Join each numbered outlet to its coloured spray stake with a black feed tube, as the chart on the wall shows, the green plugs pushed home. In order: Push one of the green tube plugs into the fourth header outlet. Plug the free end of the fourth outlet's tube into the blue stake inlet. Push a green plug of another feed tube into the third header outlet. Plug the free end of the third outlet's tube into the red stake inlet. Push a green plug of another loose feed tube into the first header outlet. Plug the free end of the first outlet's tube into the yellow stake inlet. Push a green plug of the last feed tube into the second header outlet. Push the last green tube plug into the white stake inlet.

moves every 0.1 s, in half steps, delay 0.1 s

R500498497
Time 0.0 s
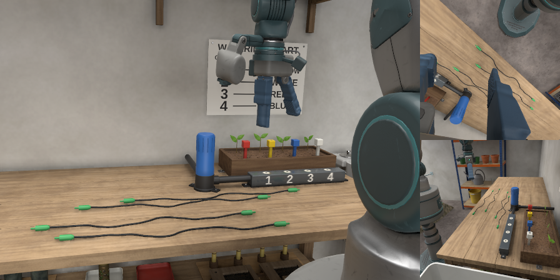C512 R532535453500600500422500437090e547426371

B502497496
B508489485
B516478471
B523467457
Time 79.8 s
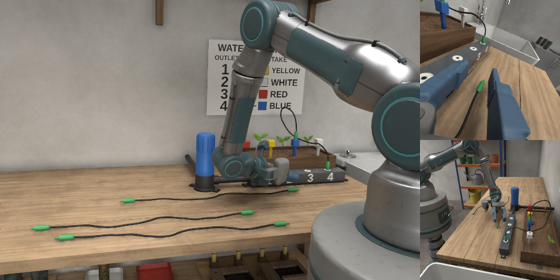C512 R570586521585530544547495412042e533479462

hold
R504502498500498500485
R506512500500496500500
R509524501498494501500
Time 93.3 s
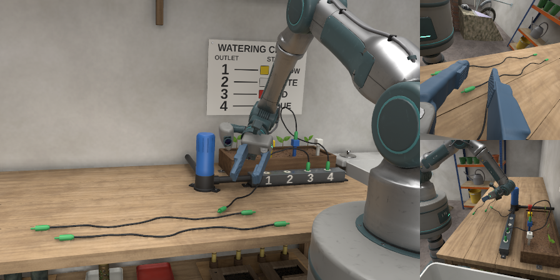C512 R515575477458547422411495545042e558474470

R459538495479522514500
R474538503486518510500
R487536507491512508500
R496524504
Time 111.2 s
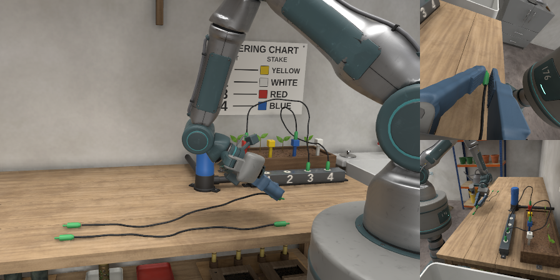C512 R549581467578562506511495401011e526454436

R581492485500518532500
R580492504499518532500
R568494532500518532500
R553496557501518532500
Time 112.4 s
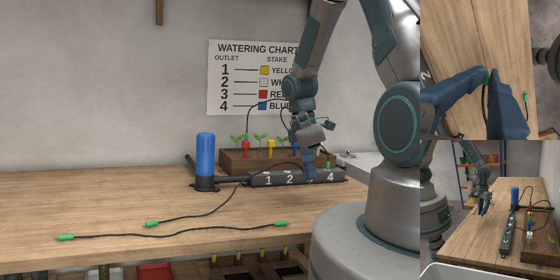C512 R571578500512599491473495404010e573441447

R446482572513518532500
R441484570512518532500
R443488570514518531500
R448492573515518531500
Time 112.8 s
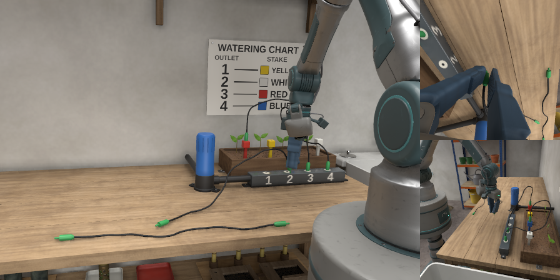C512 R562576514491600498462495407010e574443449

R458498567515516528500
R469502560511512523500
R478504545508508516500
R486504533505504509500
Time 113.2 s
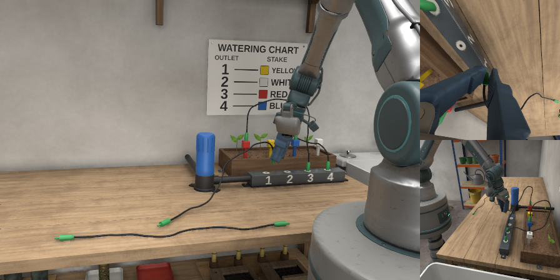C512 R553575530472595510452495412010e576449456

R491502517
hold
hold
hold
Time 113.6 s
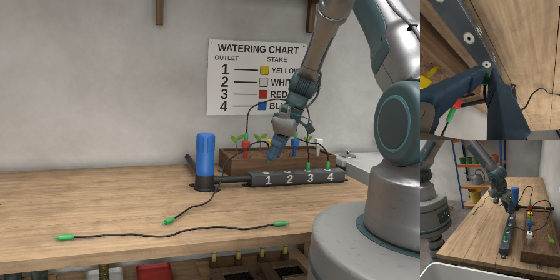C512 R551576534469595511452495413011e576450457

hold
hold
R498498497
hold
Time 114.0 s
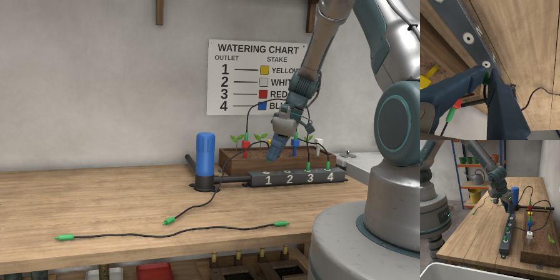C512 R551576534469595511452495413011e576451457

hold
hold
hold
hold
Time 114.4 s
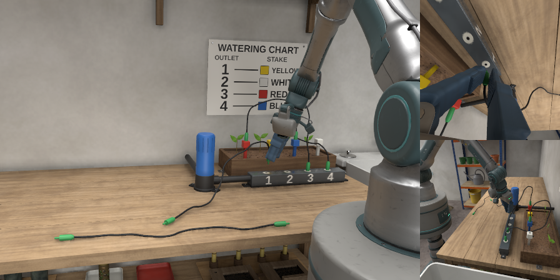C512 R551576534469595511452495413011e576450457

hold
hold
hold
R501502497
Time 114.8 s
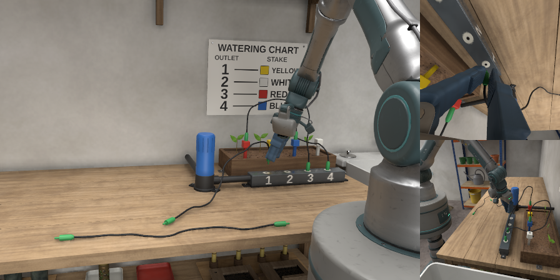C512 R551576534469595511452495413011e576450457

R503520501
R505540504
R498536505501502502500
R492518502
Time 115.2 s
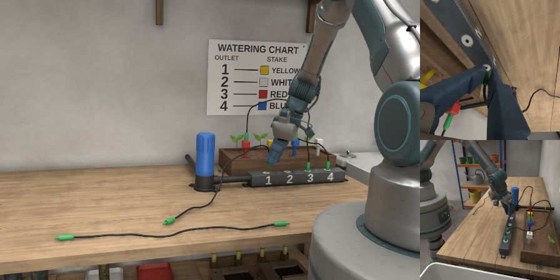C512 R552582535469595511452495413011e576455460

R493504500
R495504499
R496508500
R497510499
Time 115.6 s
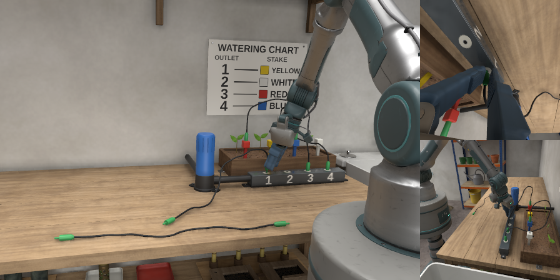C512 R550584535469594512451495413011e576456461

hold
hold
hold
hold
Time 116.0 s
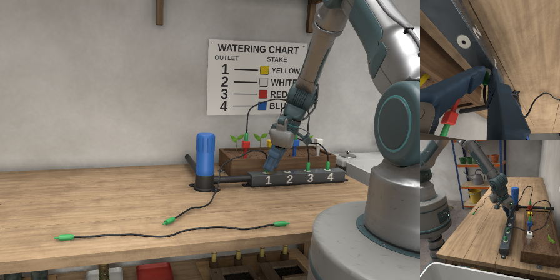C512 R550585535469594512451495413011e575456462

hold
R499506498
R501510497
R501512497
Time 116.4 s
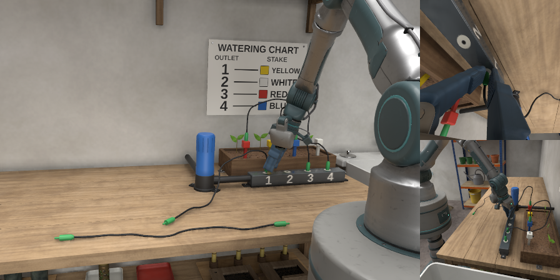C512 R550585535469594512451495413010e576456462

R501516497
R500518496
R500516496
hold
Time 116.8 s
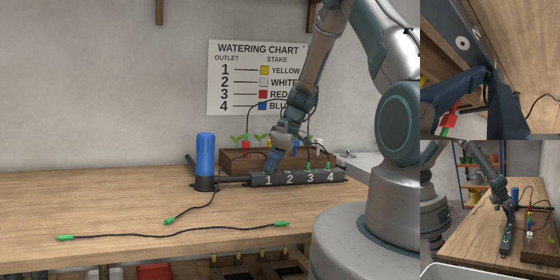C512 R550587535468594512451495413010e576457462

R500510496499500498500
R501504497
R501496497
hold
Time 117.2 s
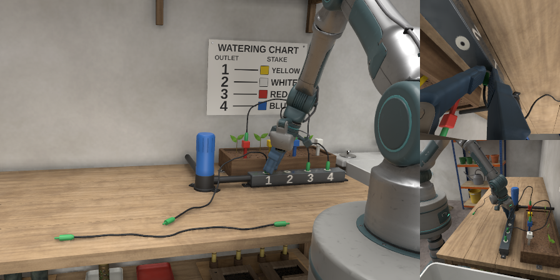C512 R550587535468594512451495413010e575457462

hold
R501496497500500500513
hold
hold
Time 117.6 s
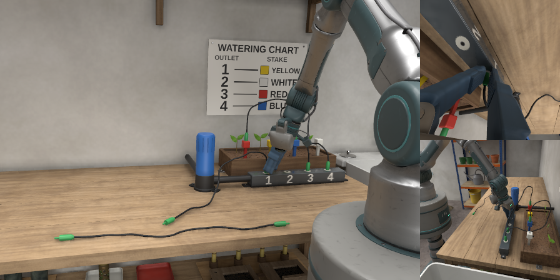C512 R550587535469594512451495413016e575457462

hold
R502492499
R508478493
R512460484501502497500
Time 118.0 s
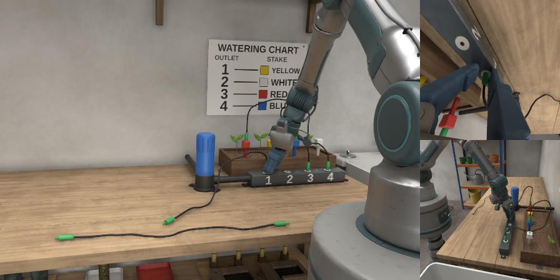C512 R550586535469594512451495413023e576456461

R512450468496508493500
R504448456490516487500
R494454448486522481500
R484460443483526478519
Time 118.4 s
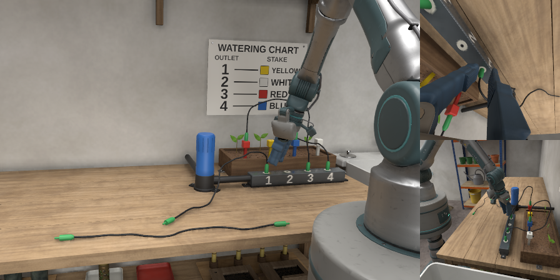C512 R552576528476597510444495417023e574446453

R477468440482528478500
R474474436481528479500
R471478435479526479500
R469478435477526480500
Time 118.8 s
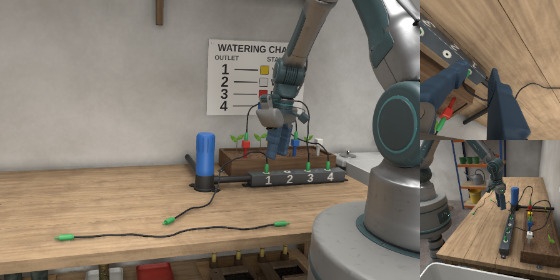C512 R548570515492600501428495431042e567441446

R469480436478528483500
R467482436477528484500
R462484437475526487500
R459486439474526488500
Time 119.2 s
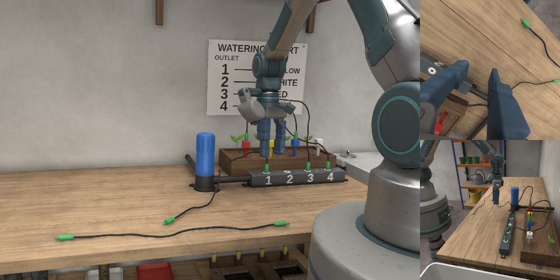C512 R542566504503599487416495446042e562441443

R456490441474526489500
R452496441473528490500
R448500445473528492500
R447504449473526493500
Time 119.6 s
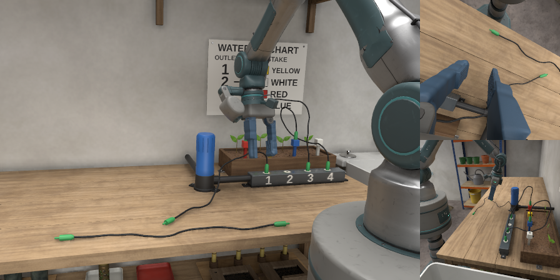C512 R531565490507594466406495468042e554444445

R444508453472526495500
R442510456472528496500
R442512457471528499500
R443514459471528501500
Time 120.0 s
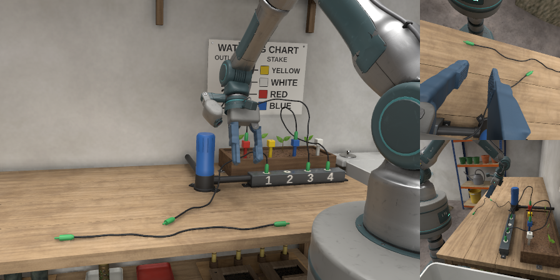C512 R518566481502585447401495488042e548452450

R441514459471526502500
R439512460472526501500
R440512461472528505500
R440512462472528506500
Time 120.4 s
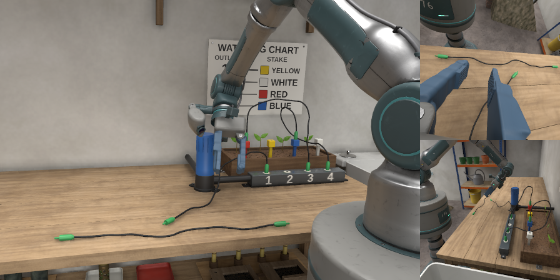C512 R505570472491572432400495508042e543460455

R440512463472528507500
R439512463473528508500
R439514463473528511500
R439518466476530512500
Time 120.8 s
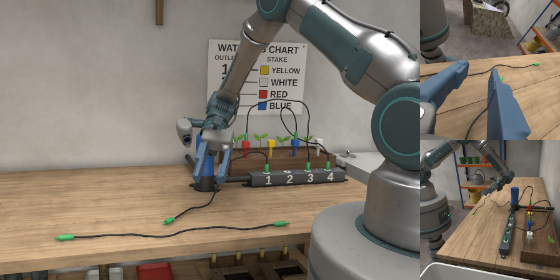C512 R492573465473557422405495529042e540468459

R442526472476530513500
R448532478476528513500
R460538489478524513500
R473538498482522512500
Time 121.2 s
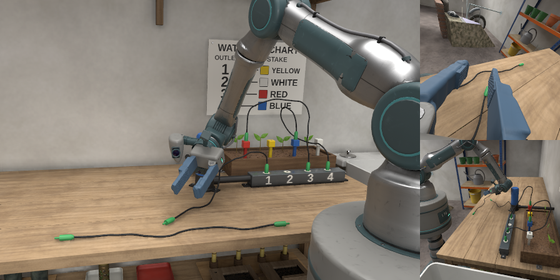C512 R481578460456542421412495547042e537475462

R485536505489516508500
R495528506495508506500
R498516504
hold
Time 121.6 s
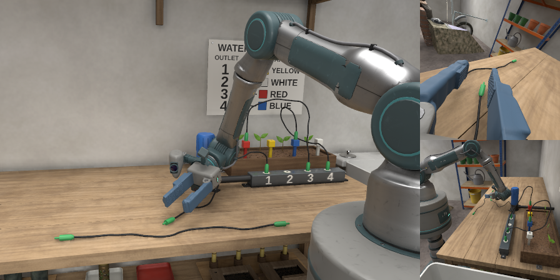C512 R476586460445530422418495556042e536486466

R502498499
hold
hold
hold
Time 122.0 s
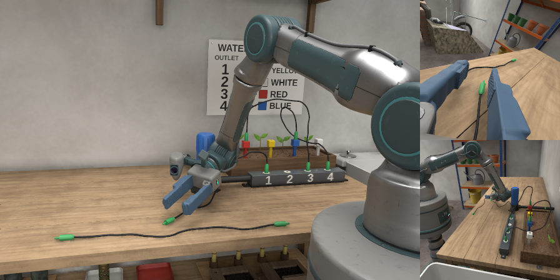C512 R476586460445531423418494557042e536486466

R504498499
R504496499
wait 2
R502498498
hold
R500506500500504498481
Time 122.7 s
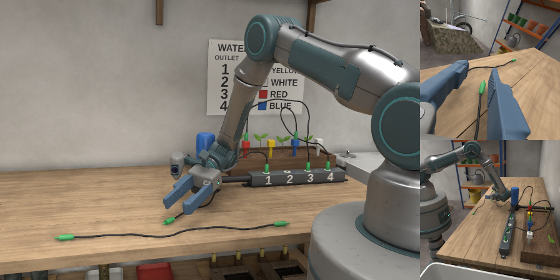C512 R477586461445531423418494557042e536486466

R496520501500508498500
R496530501500508500500
R498532500
R500526500500502500500
